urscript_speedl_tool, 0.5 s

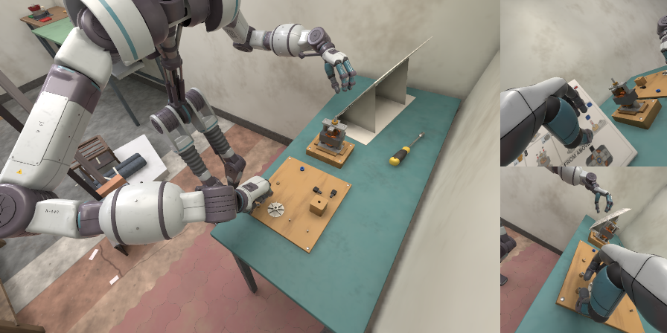R -53 687 424, 9 99 10, 68 -14 72, 8, tips 24 38 133, 26 79 135, 9 55 93. L 308 566 871, 22 79 -57, -27 61 74, 40, tips 21 -28 153, 30 -89 155, 6 -89 154. Base. Camera 1524, -9 76 65, 99 12 0

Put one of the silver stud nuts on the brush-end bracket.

speedl(in_tool([0.002, -0.003, 0.020, 0.00, 0.00, 0.00]), a=5) # right
rq_move(237) # right
set_thumb([0.000, 0.000, 0.000]) # right
set_index([0.000, 0.000, 0.000]) # right
set_middle([0.000, 0.000, 0.000]) # right
speedl(in_tool([0.000, 0.000, 0.000, 0.00, 0.00, 0.00]), a=5) # left
rq_move(167) # left
set_thumb([0.000, 0.000, 0.000]) # left
set_index([0.000, 0.000, 0.000]) # left
set_middle([0.000, 0.000, 0.000]) # left
set_base([0.000, 0.000, 0.000])
